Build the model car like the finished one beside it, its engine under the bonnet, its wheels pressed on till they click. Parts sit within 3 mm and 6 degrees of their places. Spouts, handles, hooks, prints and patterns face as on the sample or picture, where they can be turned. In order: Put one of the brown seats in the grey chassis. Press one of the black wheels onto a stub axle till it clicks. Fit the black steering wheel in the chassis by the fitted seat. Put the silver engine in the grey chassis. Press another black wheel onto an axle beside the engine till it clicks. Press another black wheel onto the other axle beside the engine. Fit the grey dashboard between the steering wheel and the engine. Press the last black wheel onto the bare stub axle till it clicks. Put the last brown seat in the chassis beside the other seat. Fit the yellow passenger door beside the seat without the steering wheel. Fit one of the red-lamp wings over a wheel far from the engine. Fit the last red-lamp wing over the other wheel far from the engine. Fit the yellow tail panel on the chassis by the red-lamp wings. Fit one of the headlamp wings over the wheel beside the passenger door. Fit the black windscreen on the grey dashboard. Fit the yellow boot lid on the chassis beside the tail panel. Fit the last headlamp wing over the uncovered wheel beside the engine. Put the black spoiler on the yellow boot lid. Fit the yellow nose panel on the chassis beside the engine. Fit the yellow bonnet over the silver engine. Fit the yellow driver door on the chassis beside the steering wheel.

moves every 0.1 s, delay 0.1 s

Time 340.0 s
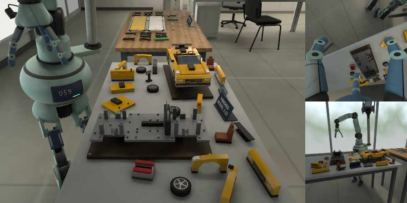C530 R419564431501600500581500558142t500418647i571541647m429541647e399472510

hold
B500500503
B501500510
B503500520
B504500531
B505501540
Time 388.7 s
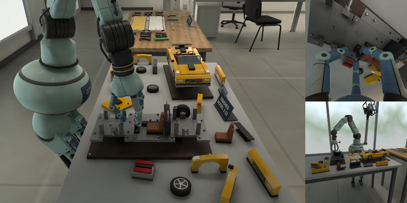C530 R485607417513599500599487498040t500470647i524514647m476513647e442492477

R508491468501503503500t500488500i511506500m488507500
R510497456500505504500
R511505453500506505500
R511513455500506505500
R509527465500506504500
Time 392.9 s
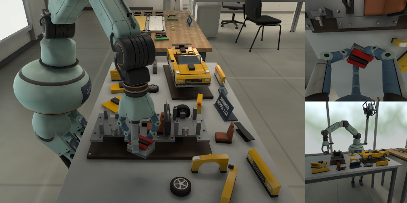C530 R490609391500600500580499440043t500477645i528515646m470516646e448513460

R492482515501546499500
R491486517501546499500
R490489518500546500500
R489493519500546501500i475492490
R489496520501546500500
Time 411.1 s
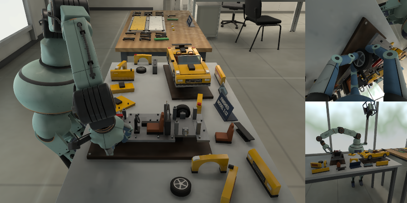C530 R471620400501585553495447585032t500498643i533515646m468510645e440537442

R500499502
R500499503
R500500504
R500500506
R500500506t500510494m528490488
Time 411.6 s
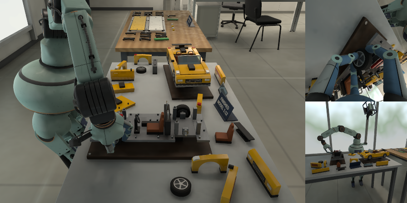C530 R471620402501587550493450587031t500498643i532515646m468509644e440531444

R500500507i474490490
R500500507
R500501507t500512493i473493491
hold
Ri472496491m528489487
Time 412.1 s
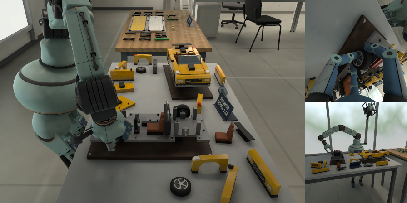C530 R471620403500587549493451587032t500496644i533511644m468509645e441529446

hold
hold
R499501508
R499500512501502499500i472497491m527488487
R499500514501503499500i472499492
R499499515t500517489i474495492m527495490
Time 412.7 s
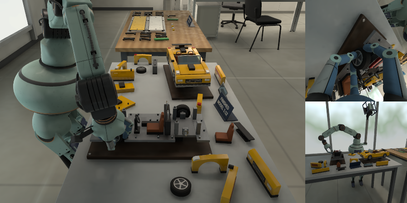C530 R471620404501587548493452587033t500494645i532508643m467508645e441527447

R500499516502502500500
R501500517
R500499519
R500499520
R500500519
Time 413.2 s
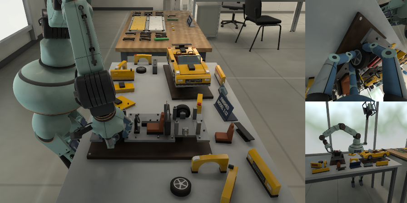C530 R470619406502588548495453588034t500490646i532506644m467504644e441523448

hold
hold
R500500506502500500500
R500500496500500500500t500518491i482495494m520496493
R500499495t500504498i493498498m507499498
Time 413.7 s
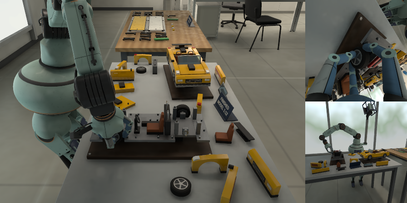C530 R471619406502588547495453588033t500492645i532508645m468506645e440523448

R500498497t500495501i501497499m499498499
R500498497t500492501i503498499m497499499
R500496497t500491501i505499499m495500499
R500490498t500471501i512511501m486512501
R500483499i512516502m490516502
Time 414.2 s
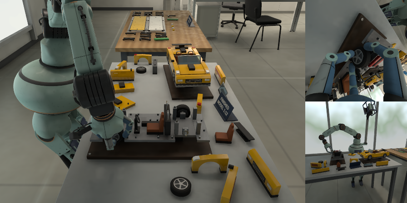C530 R471618404502588547495453588043t500485646i537508644m464506644e440525447

R500474499i505513502m496513502
R500467500t500492500i497505501m505507501
R500469504500501501500i492499500m509501500
R501475511500502502500t500493500i496500500m503502500
R502477526499503504500t500494500
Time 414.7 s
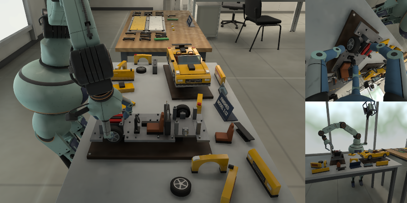C530 R470603405502588547496453588070t500460647i540522647m462521646e439518450

R503477542498505507500
R504482556497507509500i500501500
R505489564497509511500
R505495568496511514500
R505499568495512515500
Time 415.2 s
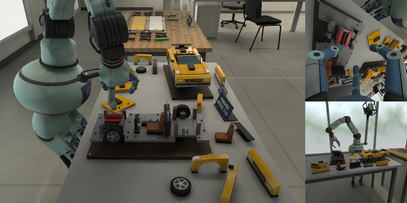C530 R472595428495590543512458590074t500455647i539523647m461522646e440497469

R505500568493513515500
R505500568492514515500
R505500568492515516500
R506500568491516516500
R506500566489516516500
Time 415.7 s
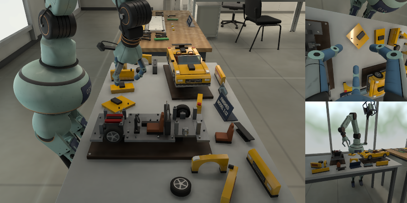C530 R474595469478592533547481586075t500454647i539523647m461522646e441483494

R506500568488516516500
R506501568488516515500
R506501567487516514500
R506501569486516514500
R506500568486516513500
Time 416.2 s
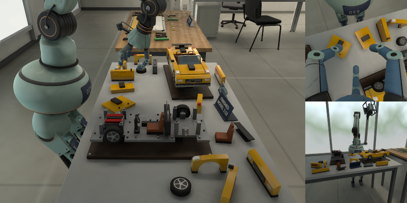C530 R476595505460589519571517568075t500454647i539523647m461522646e442479512

R506500569485516512500
R506501568485515511500
R506501570485514511500
R506502569486513509500
R506508569486512508500
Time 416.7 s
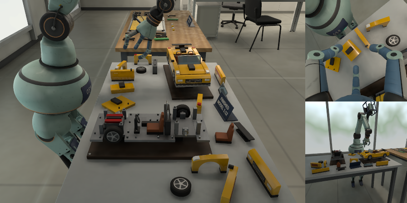C530 R478595542445583506578550537075t500454647i539523647m461522646e449482527

R506515565487511508500
R506528557488509507500
R505540549490508505500
R503543533492507503500
R502542519494505502500
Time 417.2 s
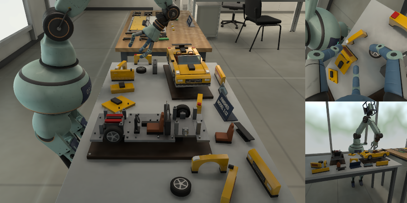C530 R480608572435576497576565510075t500454647i539523647m461522646e464497545

R502536509497503501500
R501530505
R500523502500501500500
R501516501
R501508500
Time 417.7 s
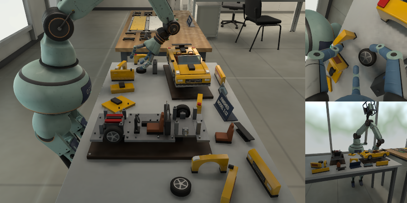C530 R480624576433575496574567504075t500454647i539523647m461522646e473510552

hold
hold
hold
R500507500
R500514499t500505500i496497500m504498500
R500514499
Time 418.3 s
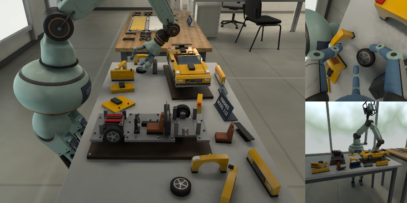C530 R480627576434575497575566504075t500454647i539523647m461522646e474512553

R500511500t500505500i496498500m504498500
R500506500t500505500i496498500m504498500
Rt500505500i496498500m504498500
Rt500501500i498500500m501500500
Rt500505498i492497498m508496498
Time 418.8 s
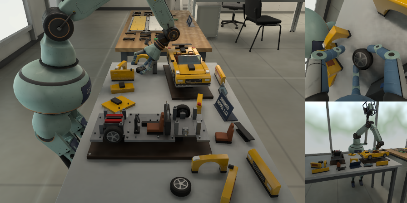C530 R481631576434575497575566504062t500462647i535519647m465519646e476515553

Rt500512496i482491495m517491495
R499499500t500519494i474486490m526486491
R500495500m525488491
R500489500t500503499i481494494m519494494
R501484498t500501500i476495492m523494492
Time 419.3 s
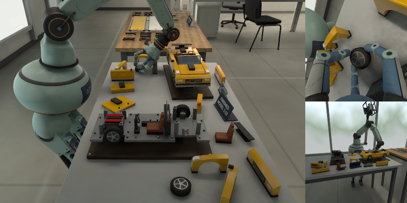C530 R480631576434575497575566504044t500479641i533510645m467511645e475515553

R502481494499500500500t500501500i474495491m525494491
R504479487497502499500t500503499m526493491
R507479480495504498500
R511481468491506496500m526494491
R515485458488507494500
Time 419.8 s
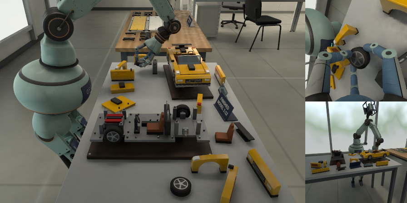C530 R482621570435576496576565499042t500481641i533508645m467509645e472507549

R517491453485509493500
R517495451484511491500
R517498449483513489500
R516499447481514488500
R513499447481515487500
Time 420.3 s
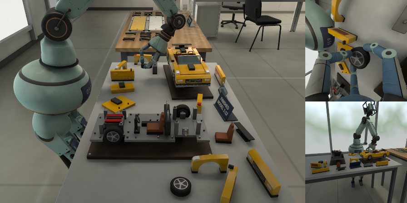C530 R491616545445582486581549468042t500481641i533508645m467509645e469500538

R509500446481516485500
R505500445481517484500
R502500446482517483500
R497499447483518482500
R493499447484518481500
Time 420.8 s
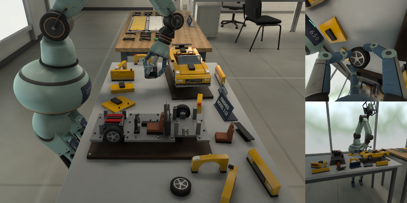C530 R496616515462588472573510433042t500481641i533508645m467509645e465494527

R489500447486517481500
R485500447487518481500
R480500449488517481500
R477500450489516481500
R474500452491515482500
